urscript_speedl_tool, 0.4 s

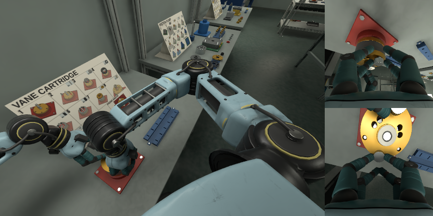R -122 460 139, 0 100 0, 20 0 98, 17, tips 19 -16 130, 19 17 130, -19 6 130, -19 -4 131. L -232 469 184, 46 88 8, -17 0 99, 18, tips 19 17 131, 19 -18 131, -19 -19 131, -19 19 131. Base. Camera 574, 0 76 65, 100 0 0

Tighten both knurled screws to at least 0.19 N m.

speedl(in_tool([0.000, 0.000, 0.000, 0.00, 0.00, 0.00]), a=5) # right
rq_move(249) # right
set_thumb([0.000, 0.000, 0.000]) # right
set_index([0.002, 0.000, 0.000]) # right
set_middle([0.000, 0.000, 0.000]) # right
set_ring([0.000, 0.000, 0.000]) # right
speedl(in_tool([0.000, 0.000, 0.000, 0.00, 0.00, 0.00]), a=5) # left
rq_move(248) # left
set_thumb([0.000, -0.014, 0.000]) # left
set_index([0.000, 0.013, 0.000]) # left
set_middle([0.000, -0.007, 0.001]) # left
set_ring([0.000, 0.007, 0.001]) # left
set_base([0.000, 0.000, 0.000])
